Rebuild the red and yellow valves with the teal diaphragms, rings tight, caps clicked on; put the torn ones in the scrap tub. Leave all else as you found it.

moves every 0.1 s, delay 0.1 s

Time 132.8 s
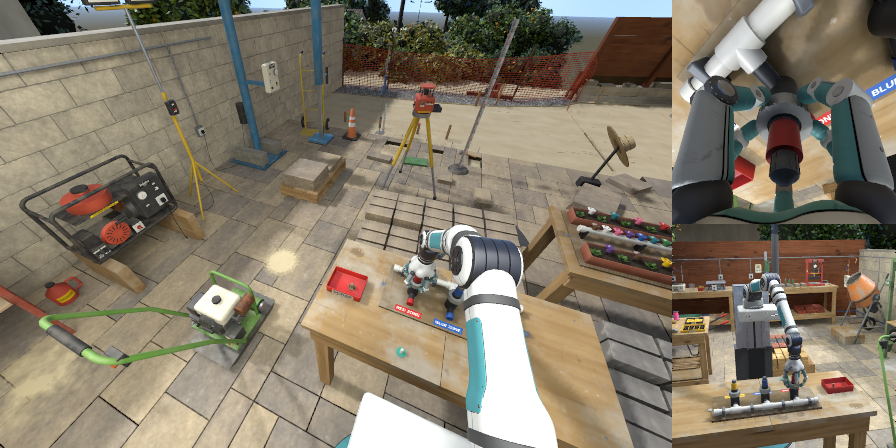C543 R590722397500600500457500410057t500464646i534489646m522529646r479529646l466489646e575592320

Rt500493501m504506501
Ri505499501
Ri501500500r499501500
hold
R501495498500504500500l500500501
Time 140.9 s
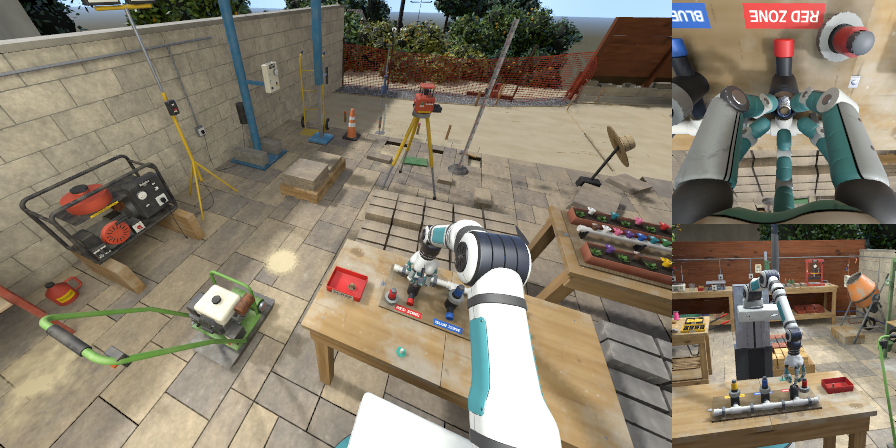C543 R590716397500600500478500598032t500476646i523493646m514519646r486519646l477493646e575589319

Ri492502500l508503500
R500500499t500503498i494502497m496495497r503495497l505502497
Rt500506496i490503494m494491494r507491494l509503494
Rt500508495i488504493m493490492r508490493l511503493
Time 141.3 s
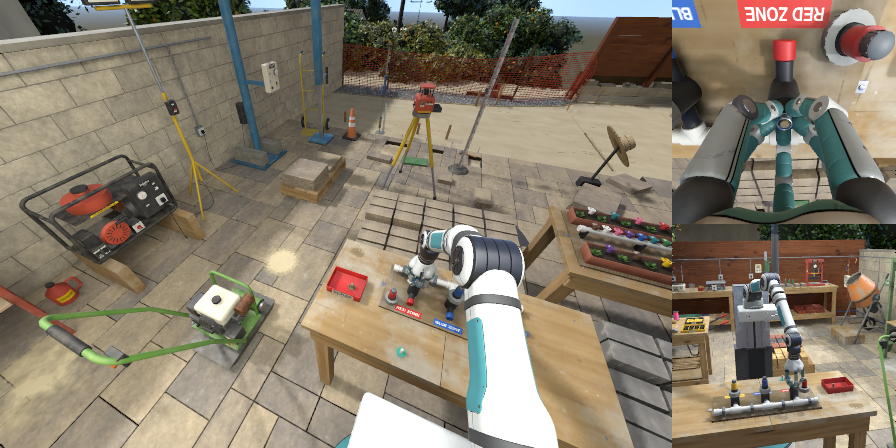C543 R591721397500600500478500598015t500484646i515495647m509513647r490513646l485495646e576592320

Rt500508496m494491494l510503495
R501494498m493491494
R501486498
R501478499t500508496i489503494
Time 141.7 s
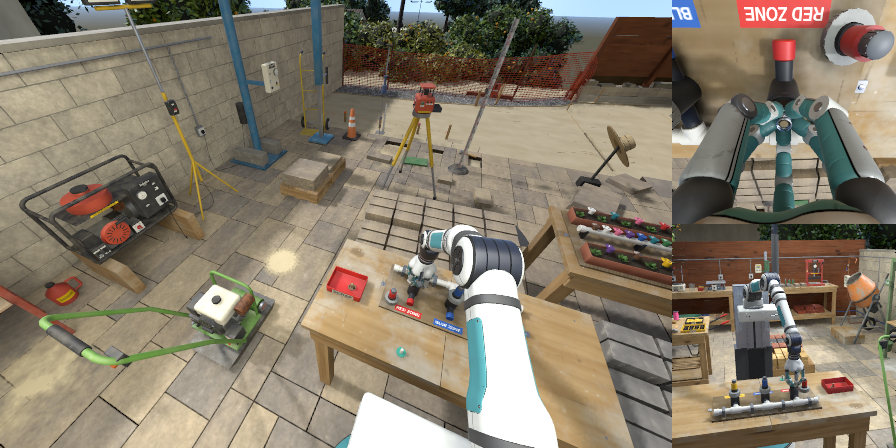C543 R590721397500600500478500598013t500485645i514496645m508511645r491511645l486495645e576592320

R500474498
R502478494
R505490488
R509504479
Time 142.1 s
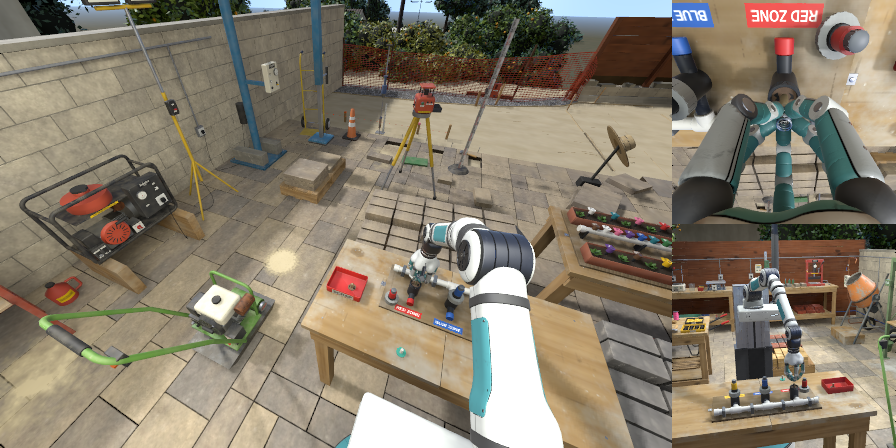C543 R591712396500600500478500598013t500485645i514496645m508512645r491511645l486495645e575585318

R512514469
R515522463
R516527461
R515530463
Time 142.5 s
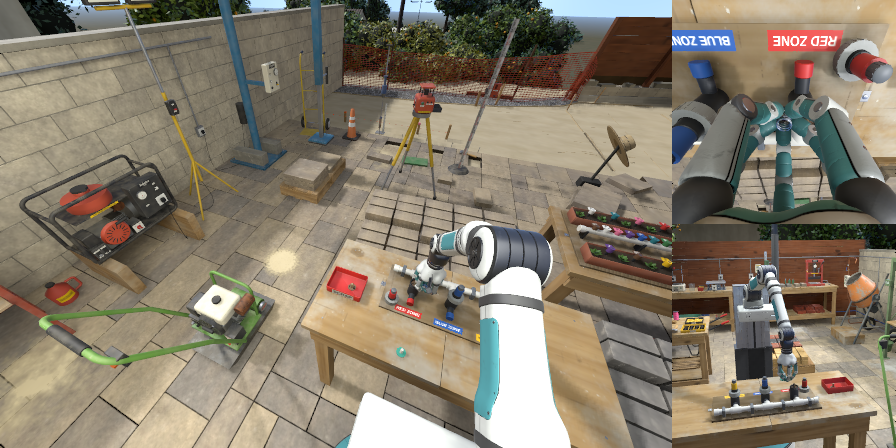C543 R595717385500600500478500598013t500485645i514496645m508512645r491511645l486495645e579581315

R512531468
R509529477
R505525488
R502521496
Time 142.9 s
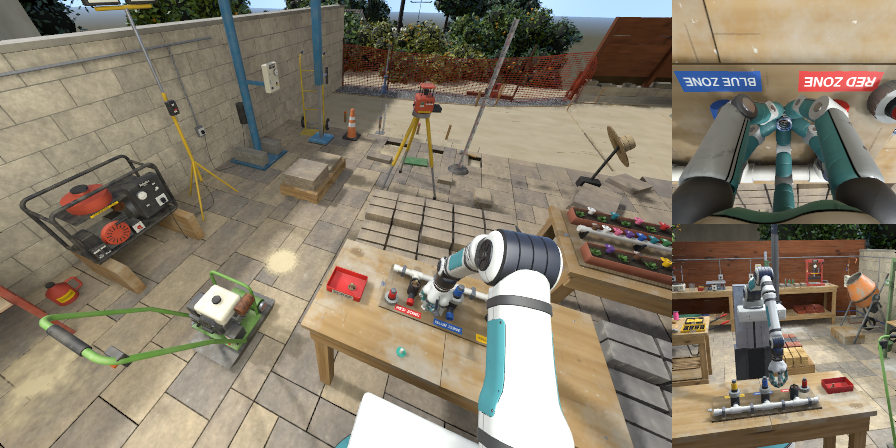C543 R600730372499600500478500598013t500485645i514496645m508512645r491511645l486495645e583584315

R500515499
R500509498
Ri489502494m494491495
R501500499
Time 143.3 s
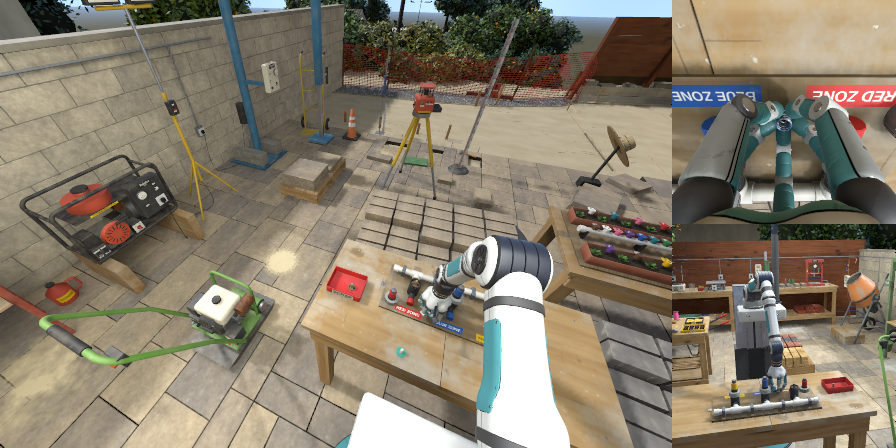C543 R601738371500600500478500598013t500485645i514496645m508512645r491511645l486495645e584590317

hold
hold
Rt500504498i494501497m497495497r503496497l504502498
Rt500501500i500501500m500500499r500499500l501500500
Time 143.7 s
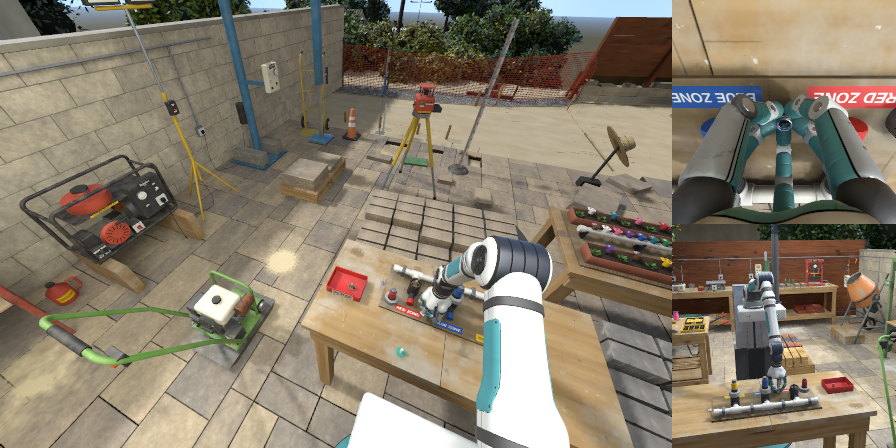C543 R601738371500600500478500598013t500485645i514495646m509511646r491511645l486495645e584590317

Rt500499500i501500500m500501500r500501500l499500500
Rm500501500r500501500
Rt500499499i500499499r500501499l499500499
Rt500499500i501499500m501501500r499501500
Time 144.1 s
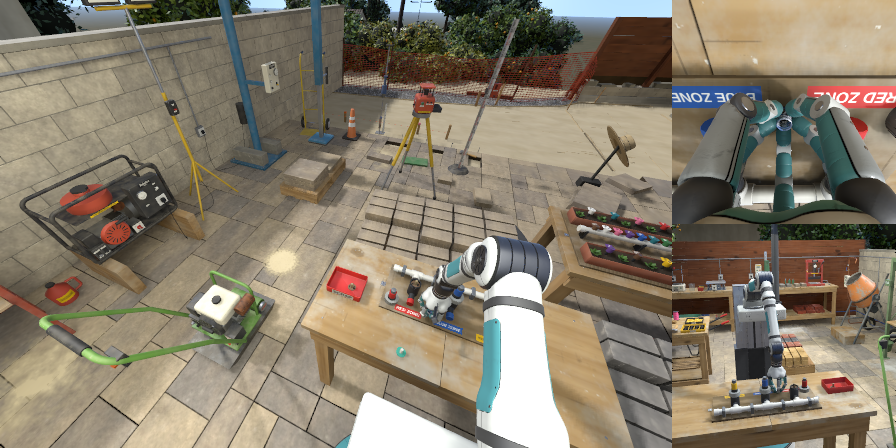C543 R601738371500600500478500598016t500484646i516495646m509513646r490513646l485495645e584590317

Rt500495500i504498500m503504500r497504500l495498500
Rt500496500r498503500l496498500
Ri504499500m503504500r498503500l496499501
Rt500498500r498502500
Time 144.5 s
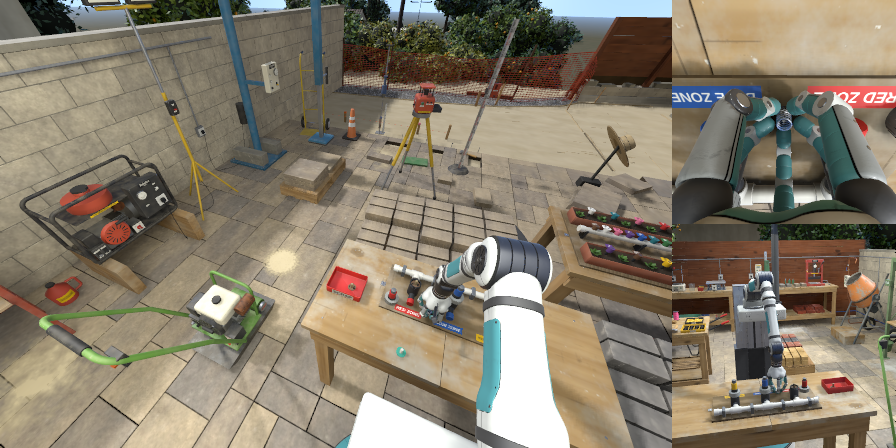C543 R601738371500600500478500598024t500480646i519493646m512516646r488516645l481494645e584590317

R500494499t500498501i503500501r498503501l497499502
R500485499t500498501m501501501l498499501
R500477500l498499501
R499472501m501501500
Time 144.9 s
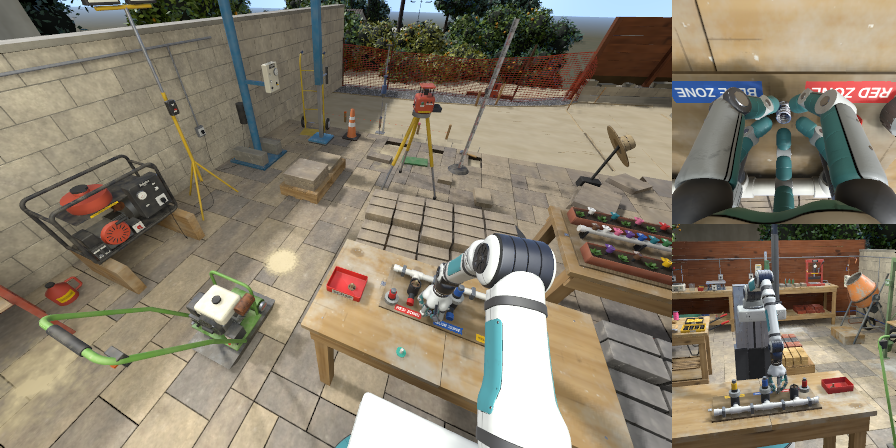C543 R601734371500600500478500598029t500478646i522493646m513518647r486518646l479493646e584588316

R496469509i499500500m500499500l500501500
R492468521t500504499i494502498m496495498r503496498l505502498
R487471532t500501500i499500500m499499500r501499500l501500500
R484475539t500502499i497501499m498498499r502498499l503501499
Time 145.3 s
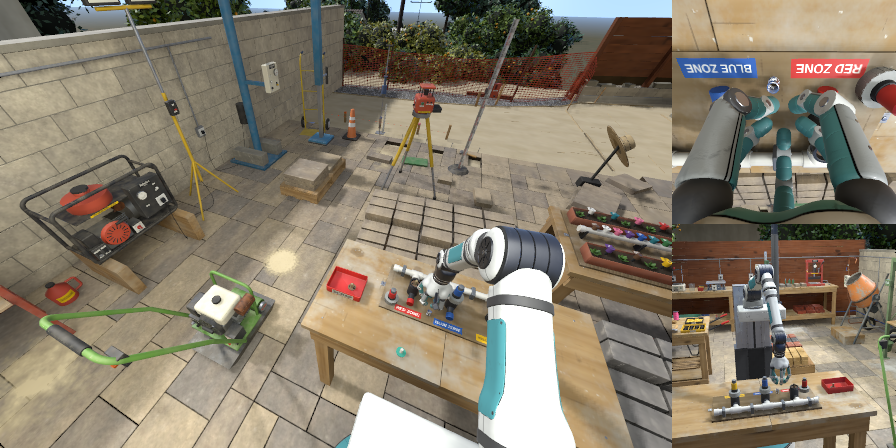C543 R598721378500600500478500598026t500479646i519494646m512516646r487517646l480494646e581580314

R484480539t500506497i492503496m495493496r505493496l508503496
R486487535t500500501i501500501m501501501r500500501l500500501
R490497526
R494507514
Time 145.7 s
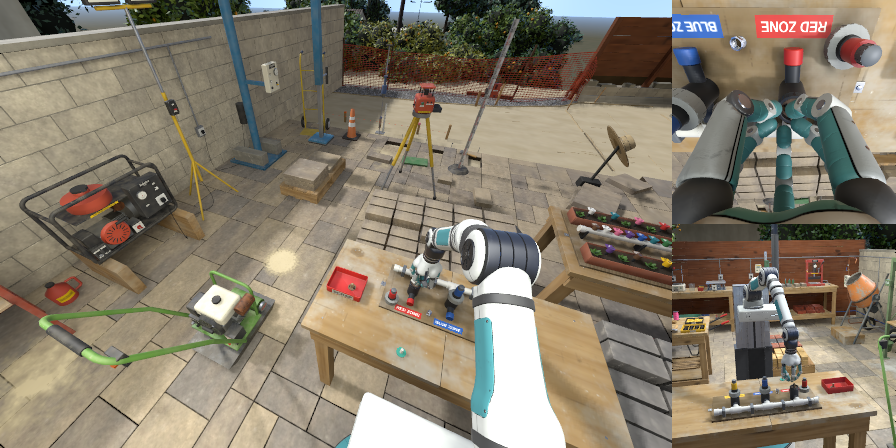C543 R592714394500600500478500598020t500481645i516495645m510514645r490514645l483495645e576584317

R498514505t500501501i499500501m499499501r500500501l501500501
R500516501t500505500i495501500m497496500r503496500l505501500
R500514499t500506500
R500507498t500506500i494502500m497495500r503496500l505502500
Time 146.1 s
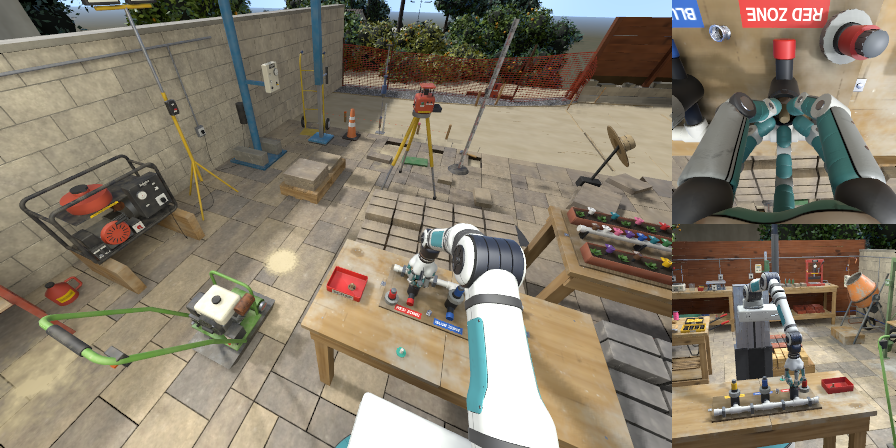C543 R591720397500600500478500598019t500483647i517495647m510514647r489515647l484495647e576591320

R500502498t500506500i495502500m497496500r503496500l505502500
R501499499i496501500m497496500r503496500
R501499499t500504498i495502497m496496497r503496497l505502497
Rt500508495i489504493m493490493r507491493l511504493
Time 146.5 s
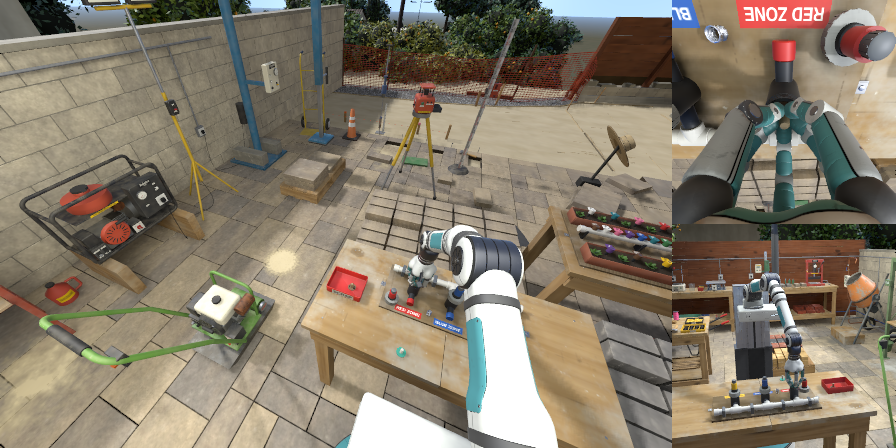C543 R590722397500600500478500598010t500488648i512496647m508511648r492511647l488496647e576593320

Rt500513491i483505488m489485488r510486488l517505488
Rr510486489
R500494499
R500486499t500511493i485505490l516505490
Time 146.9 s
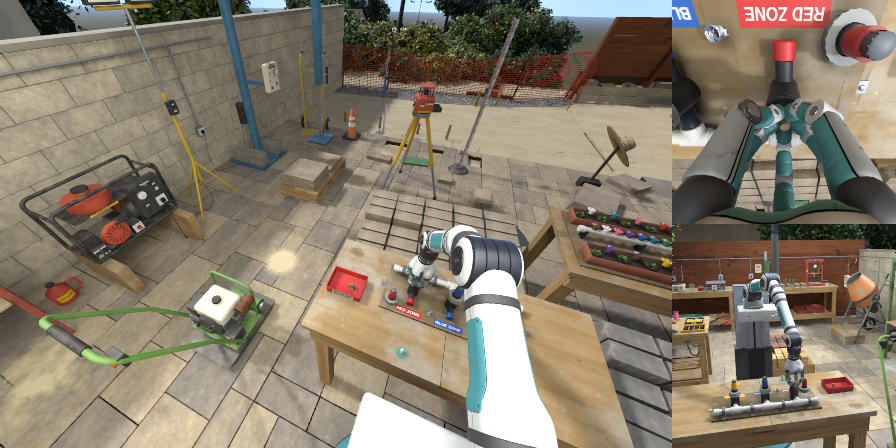C543 R590722397500600500478500598007t500490646i510497645m507509646r493510645l489497646e576593320

R499478499
R497472499
R487471500
R473473503
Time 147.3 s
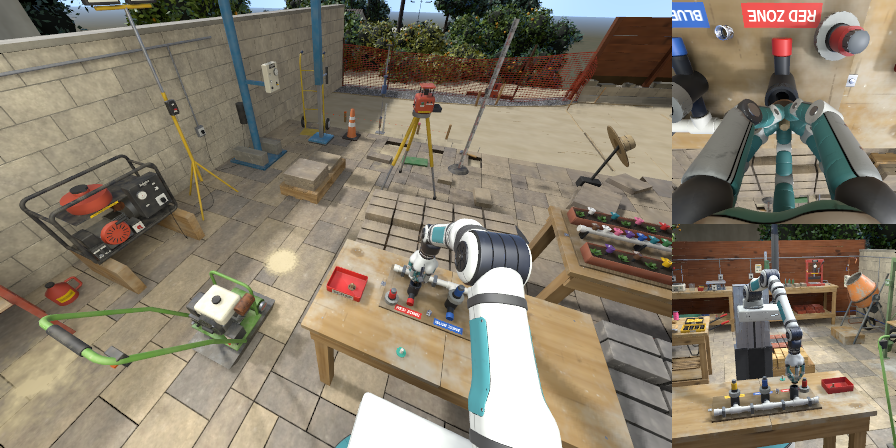C543 R589712397500600500478500598007t500490646i510497645m507509646r493510645l489497646e575587318

R461480505
R453488506
R449495506
R448500507
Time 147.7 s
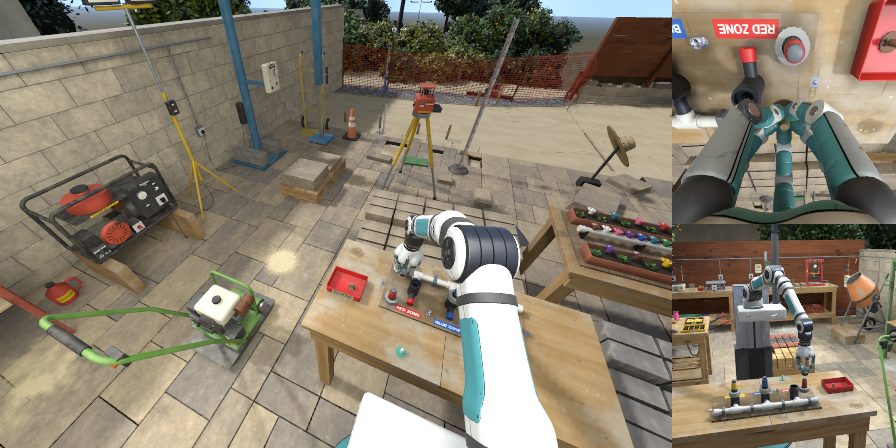C543 R572705400500600500478500598007t500490646i510497645m507509646r493510645l489497646e567582318

R449503507
R449506506
R449508506
R449510507
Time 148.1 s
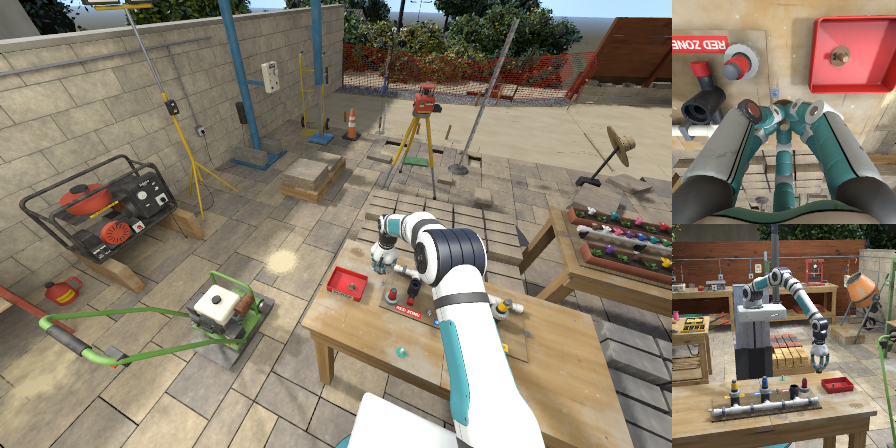C543 R549708403500600500478500598007t500490646i510497645m507509646r493510645l489497646e556585319

R449512507
R450513506
R452514506
R455515505
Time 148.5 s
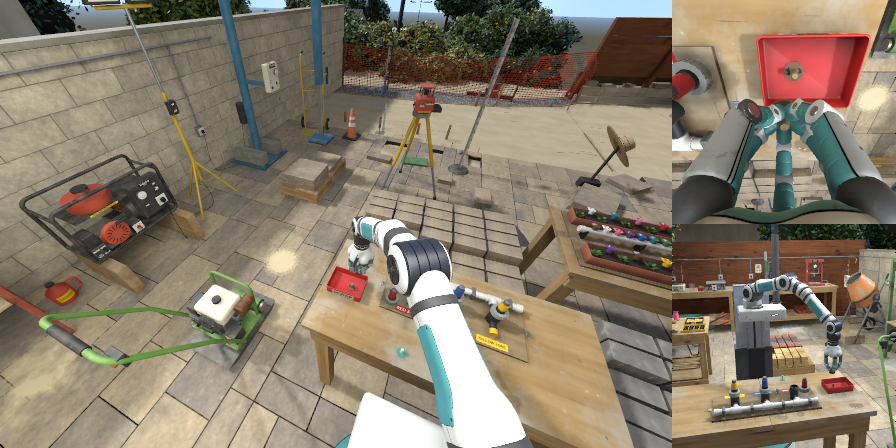C543 R527713407500600500478500598007t500490646i510497645m507509646r493510645l489497646e545595321

R464515504
R476513502
R488508501
R496503499i486505491m489486489
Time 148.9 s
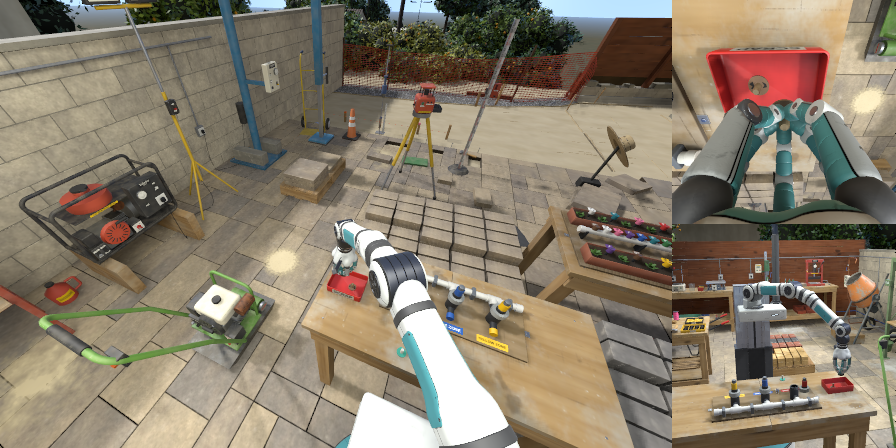C543 R514720409500600500478500598007t500490646i510497645m507509646r493510645l489497646e538607322

hold
hold
hold
R502509498
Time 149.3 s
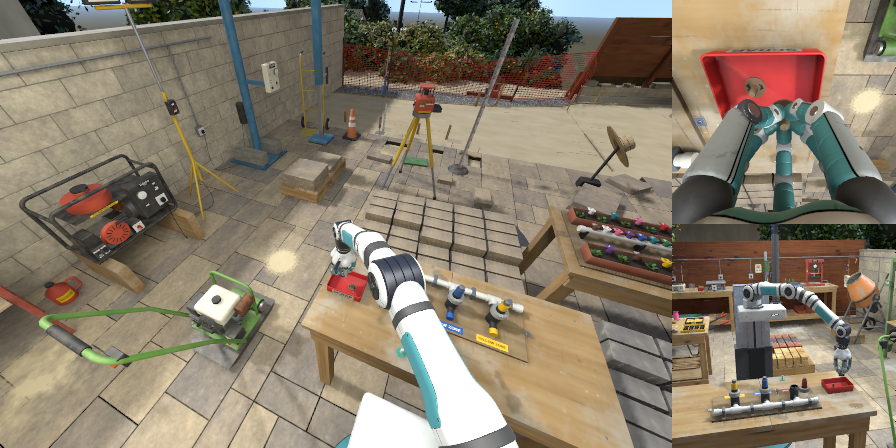C543 R513720409500600500478500598007t500490646i510497645m507509646r493510645l489497646e537608322

R502520498
R502532498
R501537499
R501533498
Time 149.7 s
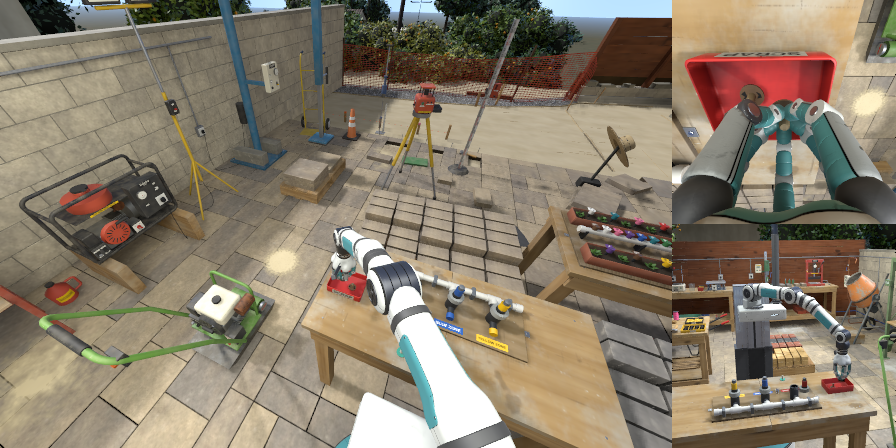C543 R513731409500600500478500598007t500490646i510497645m507509646r493510645l489497646e537616323

R501521498t500508496i489504494m491489492r507490493l512504493
R501508498t500503499i496501498m497496498r503496498l504502498
R501501498t500499500i500500499m500501500r500501500l499500500
Ri500500499
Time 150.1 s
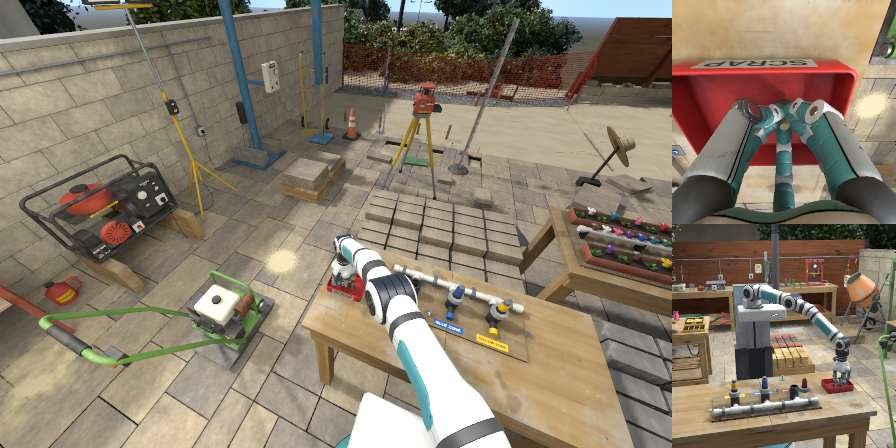C543 R514739409500600500478500598008t500489646i511496646m507510647r492510646l489496646e537626323

R500499498i501500499m500501499r500500499
Rt500499499m501500499r500500499l500500499
Rt500497500i503499500m502502500r498502500l498499500
Rt500495500i504499500m503503500r497504500l496498500
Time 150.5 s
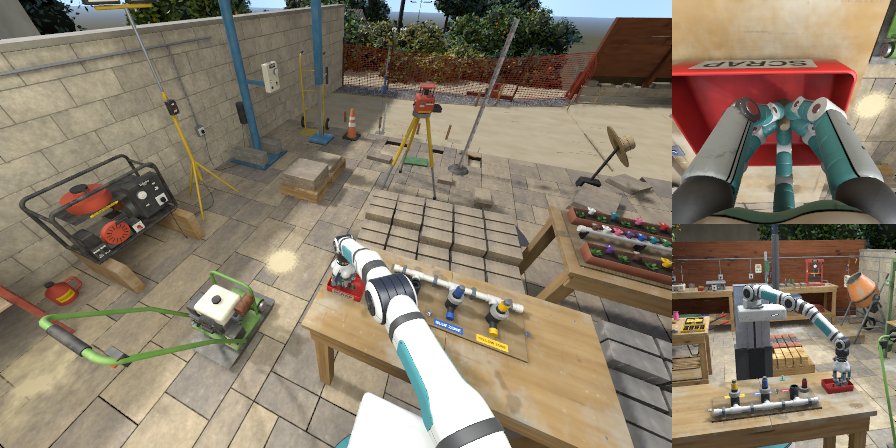C543 R513739409500600500478500598012t500487646i513496645m509511646r492512646l487496646e537627323

Rt500497500m502503500r498503500
Rt500497500l497499500
R501497499i502499501m501502501r499501501l497499501
R501489499t500497501i503499501m501502501r499501501
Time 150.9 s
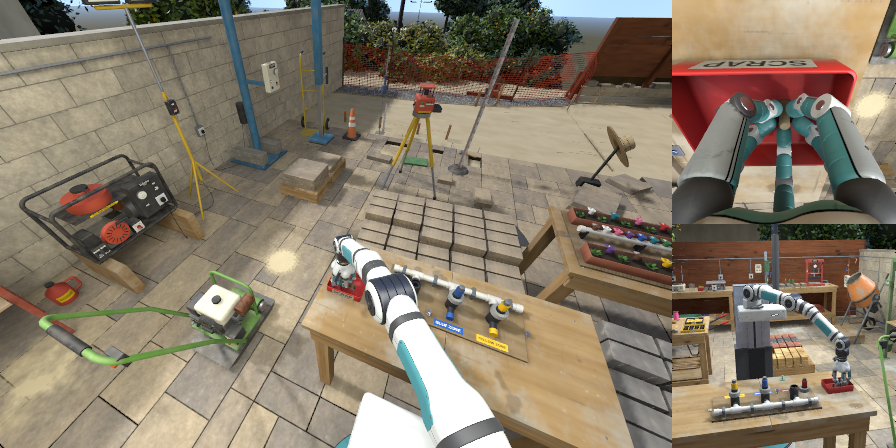C543 R513739409500600500478500598019t500483646i516495646m511514646r490515646l484494646e537626323

R501480498r499501501
R501473497l499500500
R503472494t500498500i502499500m501501500r499501500l498500500
R510475486t500496500i504498500m502504500r497504500l496499500
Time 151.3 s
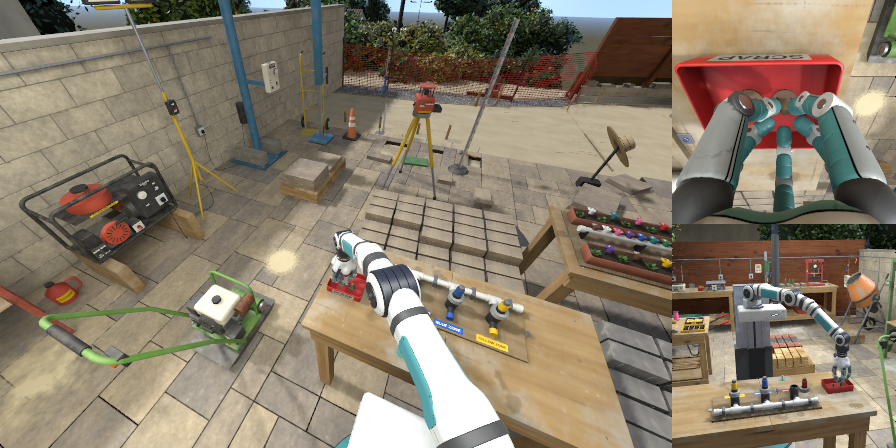C543 R514731409500600500478500598023t500481647i519494646m512515647r489515647l482494647e537619323

R517480476
R524484466l497499500
R528487460i501500500m501501500
R531490456
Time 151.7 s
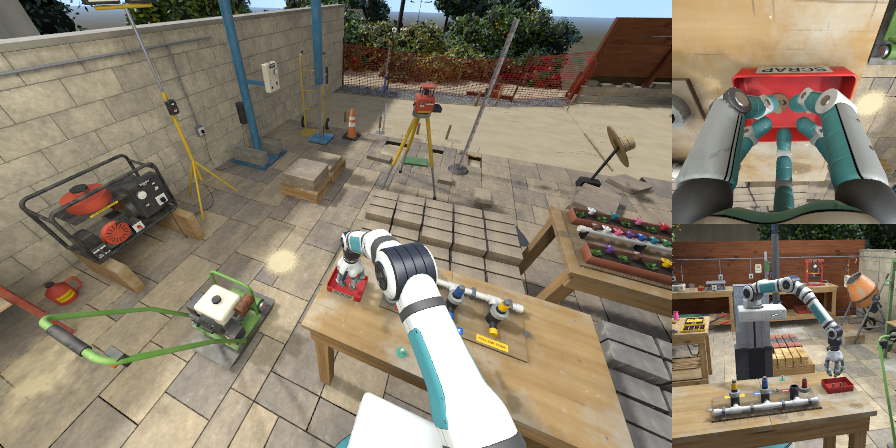C543 R521723398499600501478499598031t500477647i522493646m513519647r486519647l478493647e539598321

R532492454
R532493454
R532495454
R532496455
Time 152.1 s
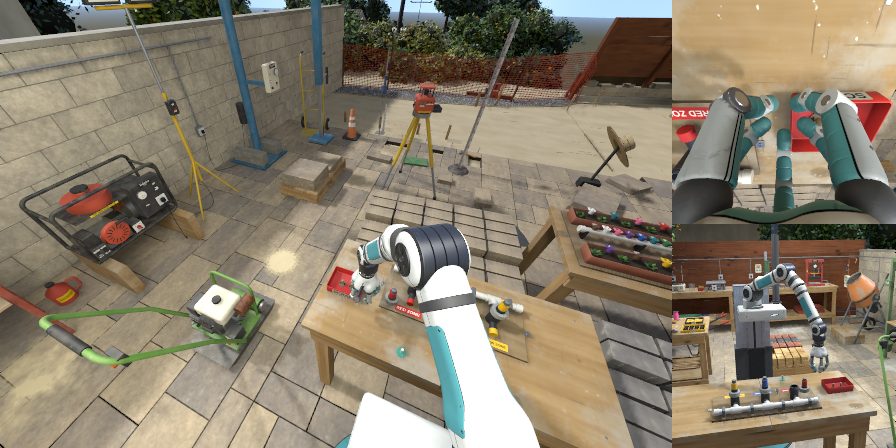C543 R535720379499600501478499598031t500477647i522493646m514519647r486519647l478493647e545580316

R532497455
R532497455
R532498454
R532500454
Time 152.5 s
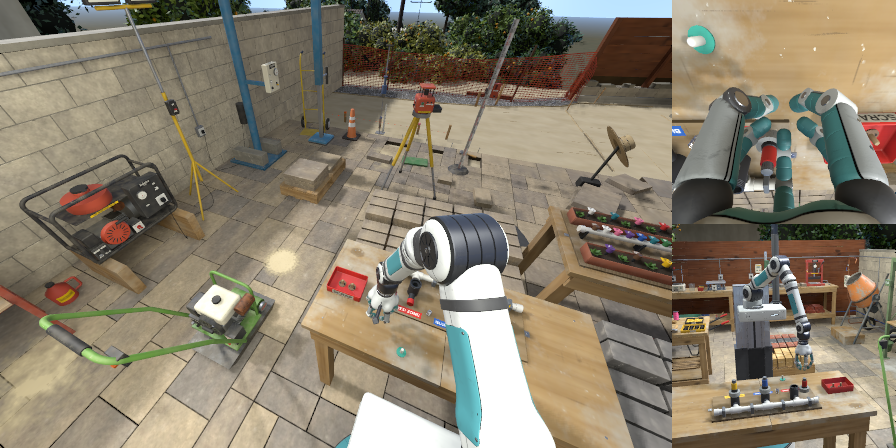C543 R548719360499600501478499598031t500477647i522493646m514519647r486519647l478493647e552569310

R532501455
R530503457
R528505460
R522506469
